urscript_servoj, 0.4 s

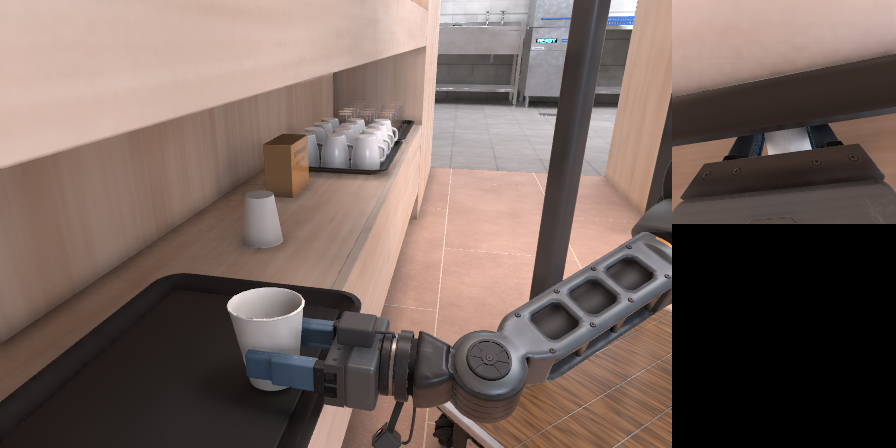R joints 68 -16 -57 80 54 41 -61, 785 -102 58, 70 -71 -1, 71 70 0, 55. Torso joints 167. Camera 959 324 370, -49 -80 -35, -85 52 -1
servoj([1.1917, -0.2723, -0.9909, 1.3911, 0.9442, 0.7150, -1.0689])
rq_move(106)
set_torso([0.167])

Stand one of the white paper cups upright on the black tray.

servoj([1.1927, -0.2603, -1.0001, 1.3659, 0.9440, 0.7302, -1.0536])
rq_move(0)
